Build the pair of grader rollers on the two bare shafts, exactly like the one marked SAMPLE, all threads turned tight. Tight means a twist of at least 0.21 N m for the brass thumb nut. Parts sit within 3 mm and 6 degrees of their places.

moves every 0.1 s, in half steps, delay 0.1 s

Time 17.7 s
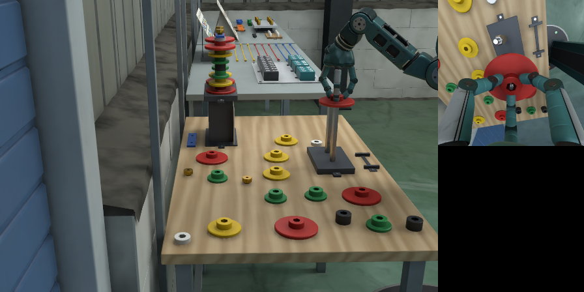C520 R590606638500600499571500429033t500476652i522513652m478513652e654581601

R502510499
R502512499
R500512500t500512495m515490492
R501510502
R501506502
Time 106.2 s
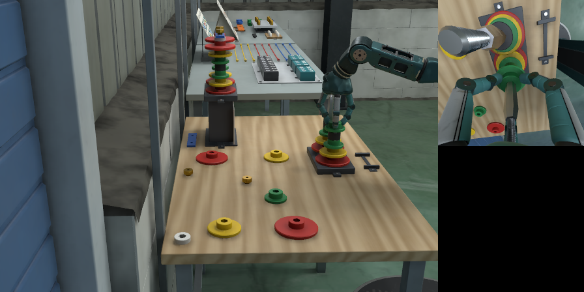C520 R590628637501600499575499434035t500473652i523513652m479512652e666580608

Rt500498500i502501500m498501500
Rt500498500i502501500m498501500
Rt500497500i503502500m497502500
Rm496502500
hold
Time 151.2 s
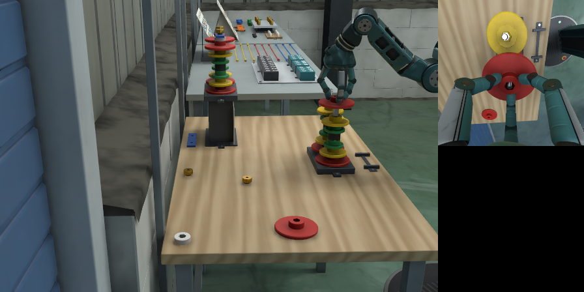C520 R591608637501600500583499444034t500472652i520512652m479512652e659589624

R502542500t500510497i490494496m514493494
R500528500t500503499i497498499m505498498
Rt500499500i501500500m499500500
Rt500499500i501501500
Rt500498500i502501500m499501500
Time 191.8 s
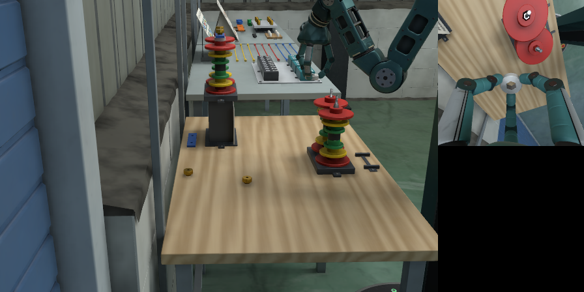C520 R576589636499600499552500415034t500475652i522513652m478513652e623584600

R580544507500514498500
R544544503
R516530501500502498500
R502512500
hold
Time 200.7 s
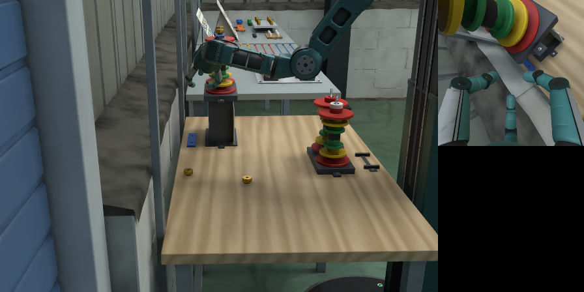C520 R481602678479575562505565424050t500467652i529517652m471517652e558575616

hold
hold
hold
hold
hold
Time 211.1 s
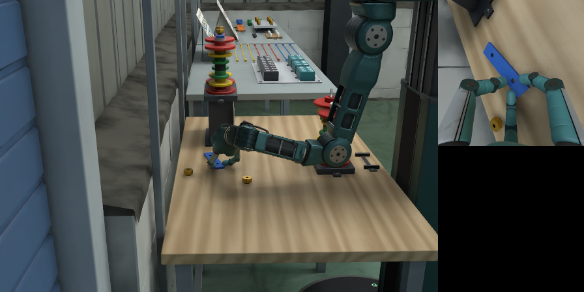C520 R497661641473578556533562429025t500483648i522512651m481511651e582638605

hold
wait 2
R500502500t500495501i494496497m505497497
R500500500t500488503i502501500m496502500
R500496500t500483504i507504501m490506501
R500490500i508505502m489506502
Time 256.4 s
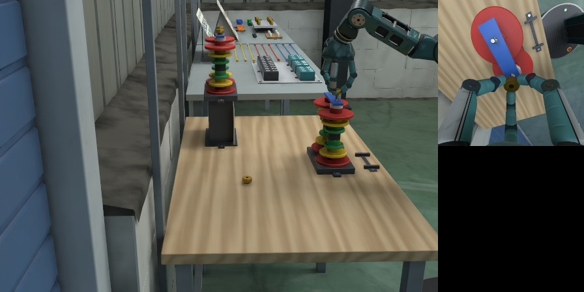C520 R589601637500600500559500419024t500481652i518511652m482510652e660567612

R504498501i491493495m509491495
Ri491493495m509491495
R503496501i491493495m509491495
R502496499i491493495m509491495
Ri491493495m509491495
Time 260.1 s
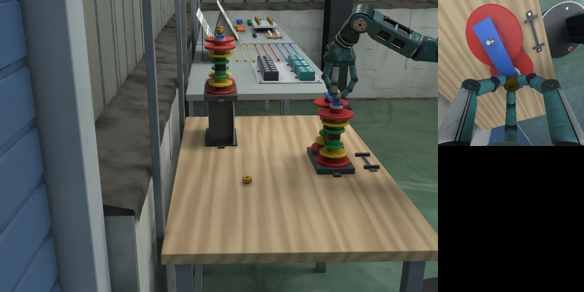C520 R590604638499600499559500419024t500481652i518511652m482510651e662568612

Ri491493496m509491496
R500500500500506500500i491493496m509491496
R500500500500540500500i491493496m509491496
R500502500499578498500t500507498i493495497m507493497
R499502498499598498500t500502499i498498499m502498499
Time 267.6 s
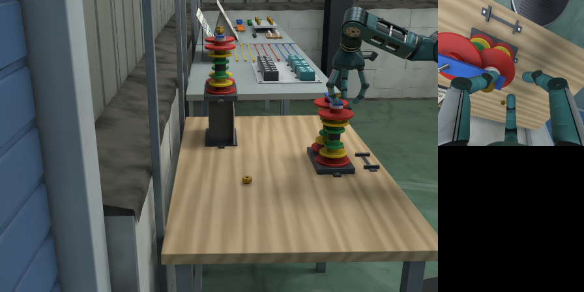C520 R593605625499600499488499401047t500467653i528516652m472516652e654564607

R445500498t500502499
R452502528
R477500547t500499500
R505498551
R530498541
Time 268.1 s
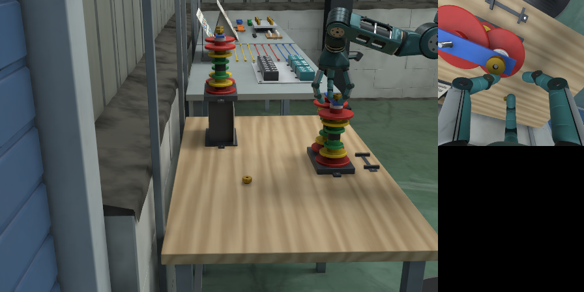C520 R584605631499600499489499401046t500469652i528516652m472516652e647560609

R548500525t500498501
R552502499
R544500474
R522500456
R498500448t500503499
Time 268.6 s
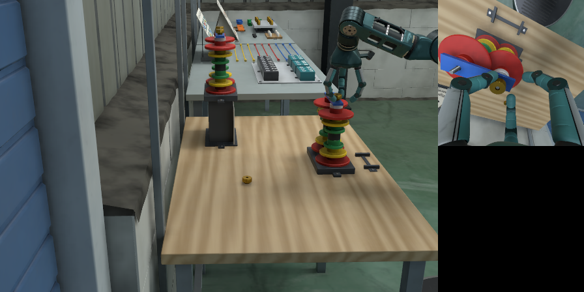C520 R594605630499600499489499401049t500465653i528516652m472516652e656565609

R473500454t500504499
R455500470
R445500498t500503499
R453502525
R476500545t500499500
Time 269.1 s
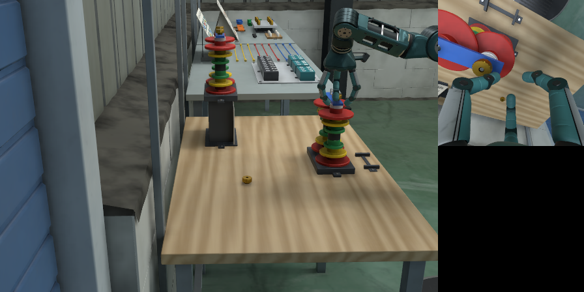C520 R585605625499600499489499401046t500470652i528516652m472516652e648560607

R503498551t500498501
R530498541
R548500525t500497501
R552502499
R544500474
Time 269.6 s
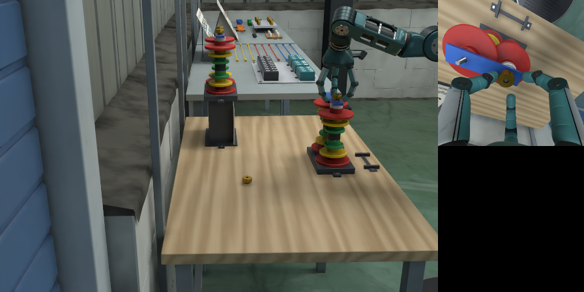C520 R591605634499600499489499401049t500465653i528516652m472516652e653564610

R522500456t500502499
R499500450t500504499
R474500456
R454500468t500506499
R444500496
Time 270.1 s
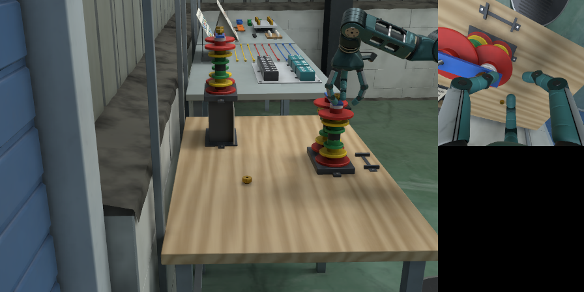C520 R592605624499600499488499401047t500468652i528516652m472516652e655564607

R451502526
R476500545t500498500
R503498551
R530498541
R548500525
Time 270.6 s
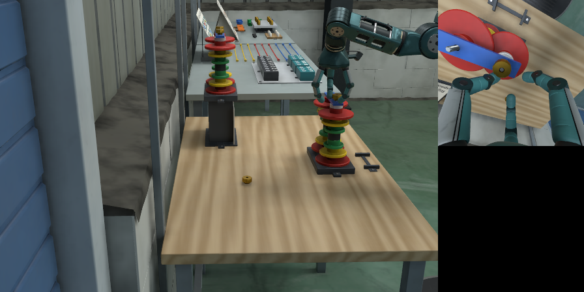C520 R586605633499600499489499401047t500468652i528516652m472516652e649561610

R552502499
R544500474t500501500
R522500456t500502500
R498500448t500503500
R473500454
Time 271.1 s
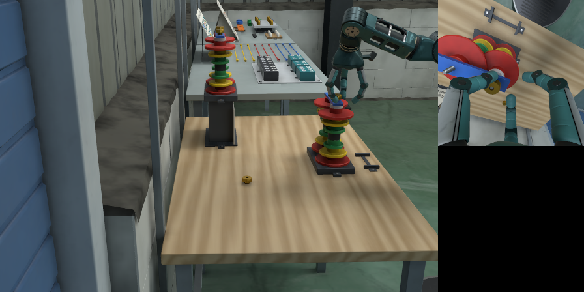C520 R594605627499600499488499401049t500465653i528516652m472516652e656565608

R454500468t500505499
R445500498
R451502526
R476500545t500499500
R503498551t500498500
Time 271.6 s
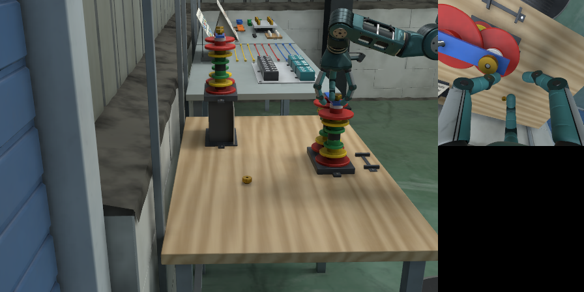C520 R584606628500600499489499401046t500470652i528516652m472516652e647560608

R529498547
R545500536t500497500
R536500520t500498501
R514500506
hold
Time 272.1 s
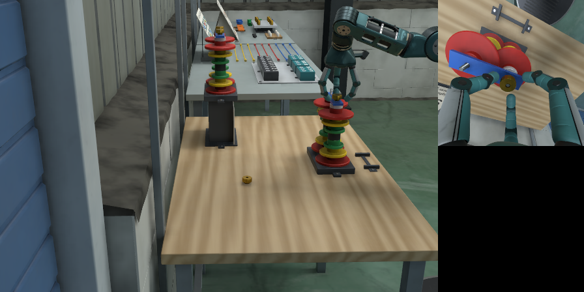C520 R590605636499600499489499401048t500467653i528516652m472516652e652563611

Rt500501500
hold
hold
R517498480
R530496461
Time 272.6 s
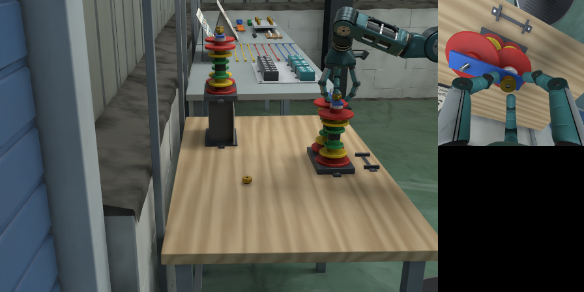C520 R591606635499600499489499401047t500468653i528516652m472516652e653564611

R520498450
R498500448t500502499
R473502454t500503499
R454500468t500504499
R445500498
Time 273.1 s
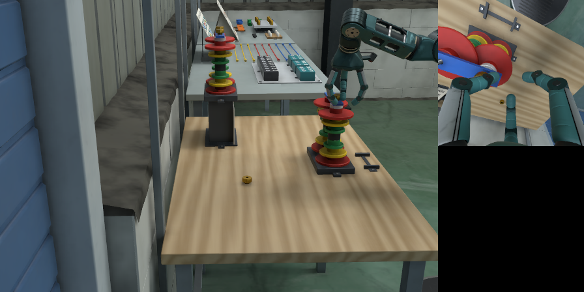C520 R590605623499600500488499401046t500469652i528516652m472516652e652563606

R452502528
R477500547t500499500
R505498551
R530498541
R546500526
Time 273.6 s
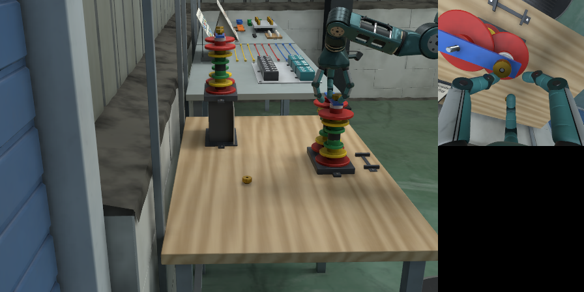C520 R586605633499600499489499401047t500468652i528516652m472516652e649561610

R552502499t500499500
R544500472
R522500456
R498500448t500503500
R473502454t500504499
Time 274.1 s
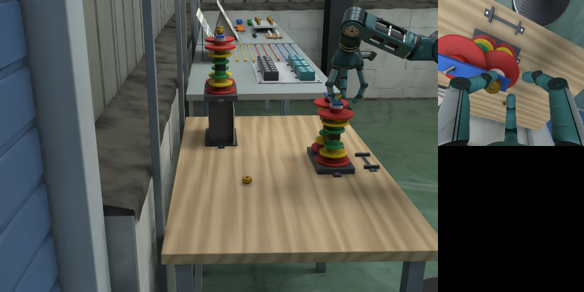C520 R594605627499600499488499401050t500464653i528516652m472516652e656565608

R454500468t500505499
R444500496t500504499
R451502526t500500501
R476500545t500499500
R503498551t500498501
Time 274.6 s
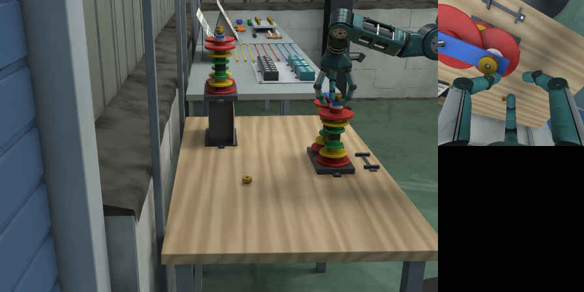C520 R584606628500600499489499401046t500470652i528516652m472516652e647560608

R529498545t500498500
R545500536
R536500520t500498500
hold
R500500500
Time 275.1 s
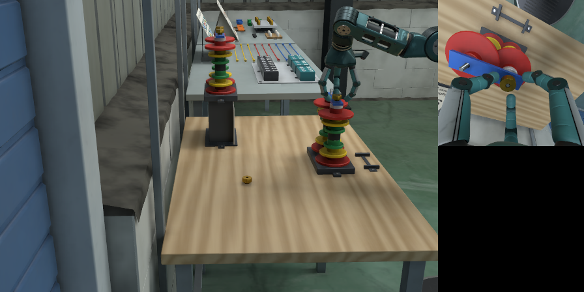C520 R590605636499600499489499401047t500467652i528516652m472516652e652563611

Rt500501500
hold
hold
R517498482
R530498461
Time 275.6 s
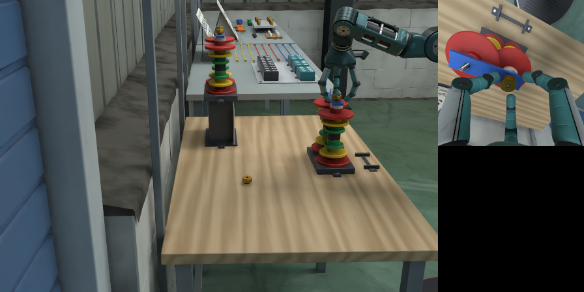C520 R591605635499600499489499401047t500468652i528516652m472516652e653564611

R522500449
R498500446
R473500454
R455500470t500503499
R445500498t500503499
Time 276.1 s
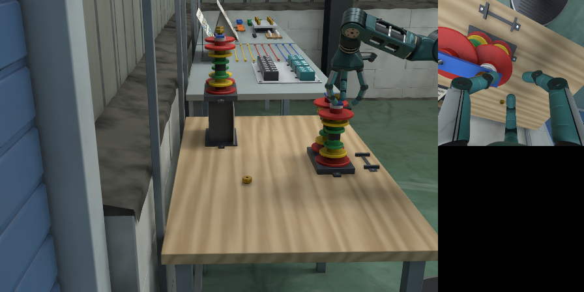C520 R592605624499600499488499401047t500468652i528516652m472516652e654564607

R451502526t500501500
R476500545t500499500
R503500551
R529498547
R545498536t500498501
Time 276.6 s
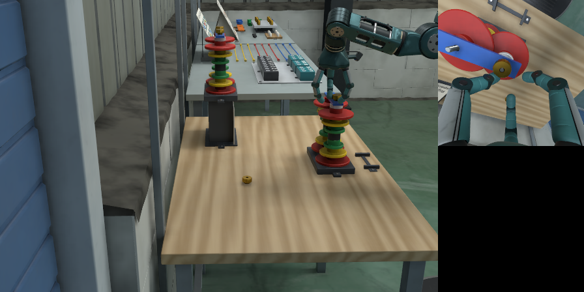C520 R585606632499600499489499401046t500469652i528516652m472516652e647560609

R536500520
hold
hold
hold
hold
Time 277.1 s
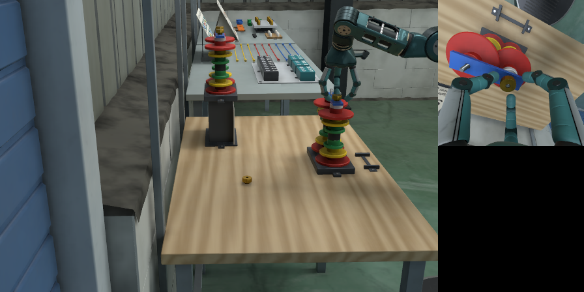C520 R590606636499600499489499401047t500467653i528516652m472516652e652563611

hold
R502500508t500506500i496498500m504498500
R502500514500494500500
R501500510500458500500t500506500i496498500m504498500
R501500502501418502500t500502499i498499499
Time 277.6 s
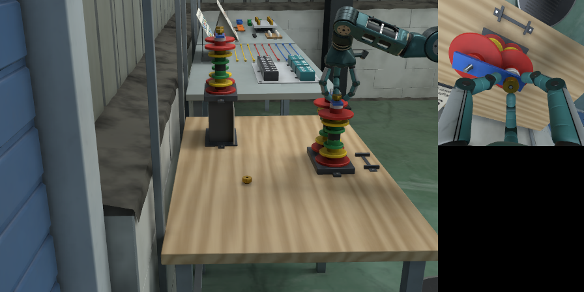C520 R590606638499600499501499400038t500473653i524514652m476514652e654564612

R502500499503398501500t500506498i493496498m506496498
R503500501503396501500t500503500i496498500m503498500
R503500501501396502500t500504501m503498501
R501500502501402502500t500503501i498499501m498501501
R498500501501438502500t500501500i499500500m501499500
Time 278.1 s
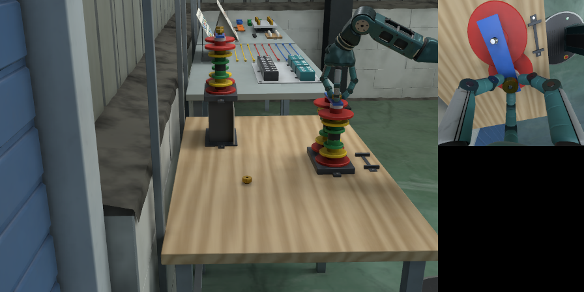C520 R591606638500600499581500441029t500478653i520511652m479512653e666569613

R500500500501484502500t500504498i495497498m506496497
R502502499498540501500t500507497i491495496m511494496
R502500499497586499500t500504498i495497498m507496497
R500500500499608498500t500504498
R500500500499612498500m505497498
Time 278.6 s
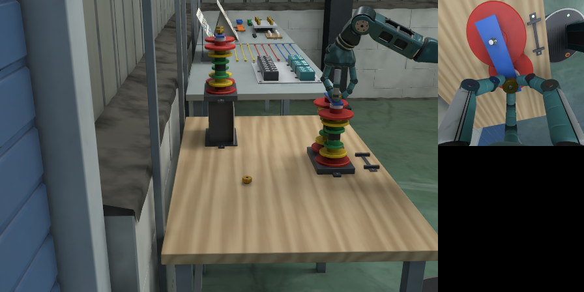C520 R591606638499600499559499419026t500479652i517510651m480511652e664569613

R498498501499612498500t500501499i499499499m502499499
R498498501499606498500t500499500i501500500m499500500
R498498501502566499500t500498500
R498500501502518499500t500497501i501501500m498501500
R500500500500460500500
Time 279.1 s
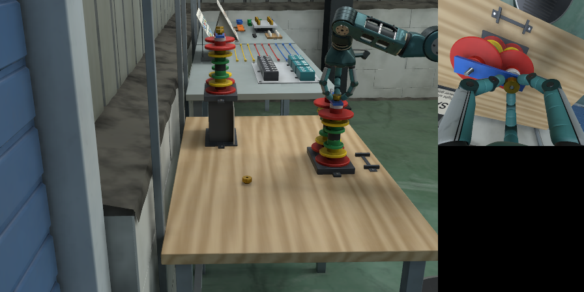C520 R590606638499600500483500401029t500478652i519511652m479512652e652563612

R500500500500414500500
R502500499500392500500t500499500i500500499m501500500
R500500500501388502500t500502500i499499500m502499500
R500500500501388502500t500504500i498499501m504498500
R500500500501396504500m504498500
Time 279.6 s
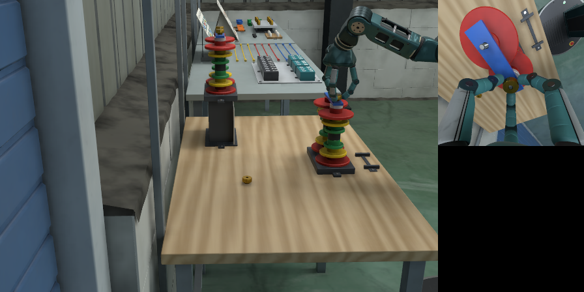C520 R590606638500600499568499426029t500478652i519511652m479512652e664568613

R501500502501434504500t500501500i501500500m501499500
R501500502501482502500t500503498i496498498m505497498
R502502499497540499500t500506497i492495496m509495495
R502502499497586499500
R500500500499608498500t500505498i495497498m507496497
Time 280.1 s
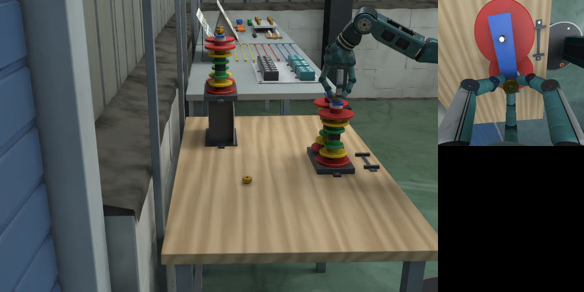C520 R590606638499600499566500425025t500480652i517510651m481511652e664568613

R500498500499612498500t500504498i497498498m505497498
R500498500500612500500t500501499i499499499m502499499
R498498501500604500500t500499500i501500500m499500500
R499498503500566500500t500498500
R498498501499518498500t500498500i501501500m499501500
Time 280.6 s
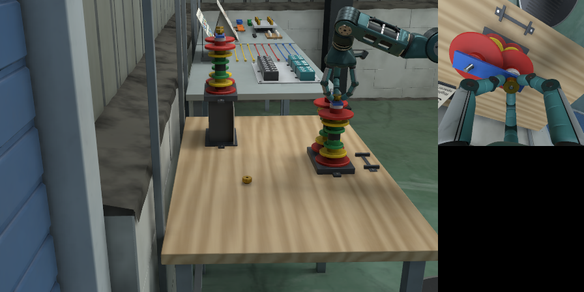C520 R590606638498600500486499401027t500479652i519511652m479512652e654564612

R498500501500460500500t500497501m499501500
R499502498500414500500t500498500
R502500499500392500500t500499500i500500499
R502500499501388502500t500502500i502501500m502499500
R501500502501388504500t500503501i502501501m504498500
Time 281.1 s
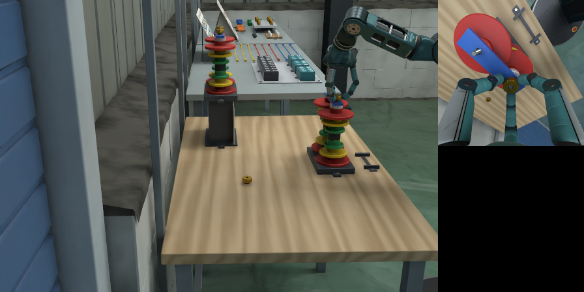C520 R591606638500600499551499414031t500476652i520511651m478512652e661567612

R501500502501396504500t500503500i502501501
R499500503501434502500t500500499i499500500m501499499
R500500500501482502500t500503498i495497498m505497497
R502500499500540500500t500506497i491495496m510494495
R502500499497586499500
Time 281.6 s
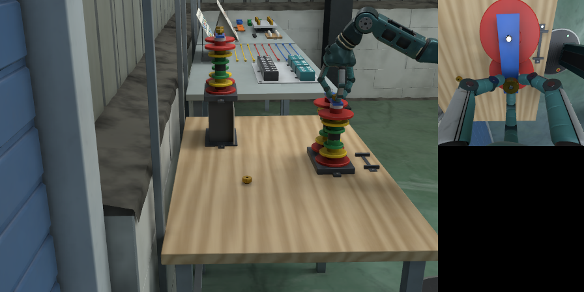C520 R590606638499600499579500439026t500479651i518510651m481511652e666569613

R500500500497608499500t500505498i496498498m507496497
R500500500499612498500t500504499i497498499m505497498
R500498500499612498500t500501500i499499500m502499500
R501498502499604498500t500499500i501500500m499500500
R499498503502566499500t500498500m499501500
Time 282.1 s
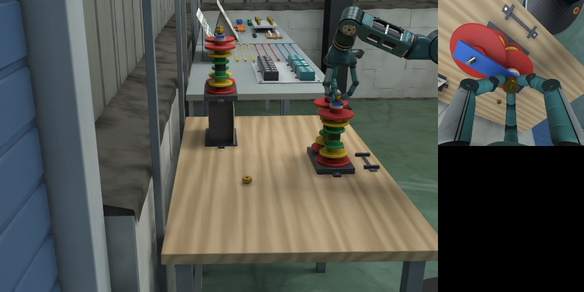C520 R591606638499600499492499400027t500479651i518510651m480512652e653564612

Ri501500500
hold
hold
R499502498500456500500i499499499
R499502498500410500500m501499499
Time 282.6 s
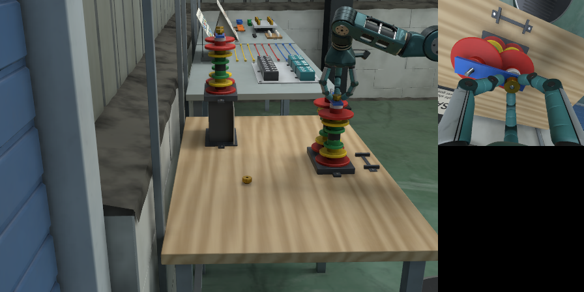C520 R590606638499600500493500400030t500477651i520511651m479512652e653563612

R502500499500390500500
R503498501501388502500t500500501i503502501m502499500
R501500502501388502500t500503501i503502502m503498501
R501500502501396502500
R501500502501434502500t500504498i494497498m506496497
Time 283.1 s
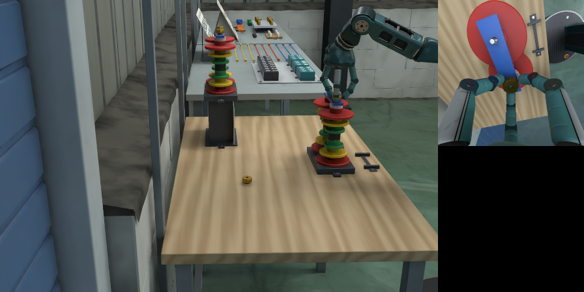C520 R590606638500600499580500440030t500478653i522513652m480512653e665569613

R500502500501482502500t500510495i485491493m515492492
R502502499498542501500t500514492i479488489m521488487
R502500499497588499500i484491491
R502500499499608498500t500511495i487492493m518490490
R500498500499612498500t500509496i489494495m514492493
